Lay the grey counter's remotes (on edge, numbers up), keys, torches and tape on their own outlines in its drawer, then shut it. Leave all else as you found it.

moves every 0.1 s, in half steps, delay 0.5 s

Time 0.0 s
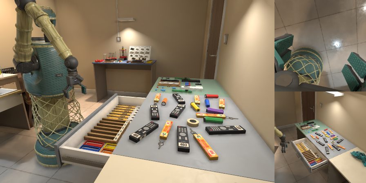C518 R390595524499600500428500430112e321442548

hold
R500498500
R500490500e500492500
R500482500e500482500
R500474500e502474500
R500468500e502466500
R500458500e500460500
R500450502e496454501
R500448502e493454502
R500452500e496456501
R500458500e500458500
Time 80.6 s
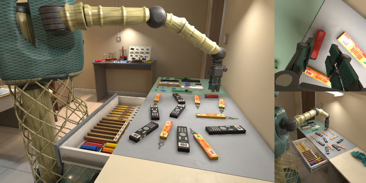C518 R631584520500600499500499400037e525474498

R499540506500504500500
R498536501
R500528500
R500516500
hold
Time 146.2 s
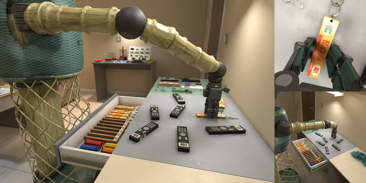C518 R596597450500600500485500401043e493487417

hold
hold
R500484500
R500462500500500500491
R498436501
R494420507e495450476
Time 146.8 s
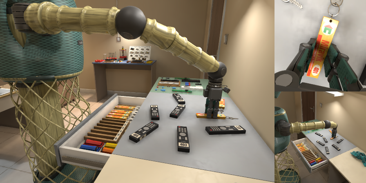C518 R597597449500600500485500401030e493487417

R480416522
R458428547
R435450573
R421474588501502502500e491456486
R416494595501504502500e492466492
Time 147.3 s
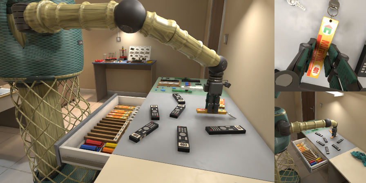C518 R596587450500600500485500401030e493481415

R416502595e497468503
R414500594501504502500e502470511
R413500596e504472517
R413498596e507472524
R413502596500502500500e509474531
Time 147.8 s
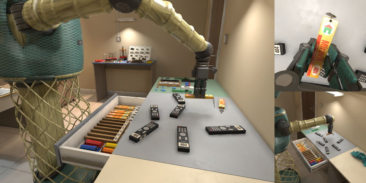C518 R581574466500600500484500401030e490465408

R415500597500504500500e512480536
R416500595501504502500
R414498594501504502500
R414498594e514478553
R413498596500502500500e516488555
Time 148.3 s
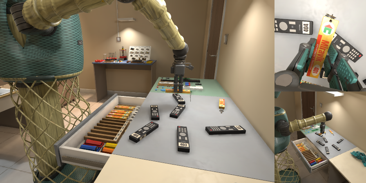C518 R558574491500600500481500402030e490456412

R414500594e516490561
R414500593501502502500e515488565
R415500589501504502500e514492569
R411504581e512492569
R408510568500502500500e510494562
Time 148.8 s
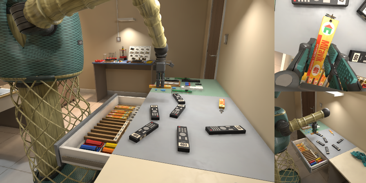C518 R535574517500600500478500402030e493449424

R410522557e509502556
R417538544502502500500e510516552
R437560530e513536548
R466580514e514552536
R486594505e513566530
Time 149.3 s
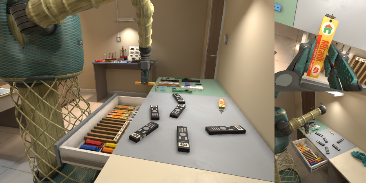C518 R511575540500600500476500403030e497446442

R496598501e512572528
R487588503500500500500e509562529
R470570507e506554526
R454550514
R445534516
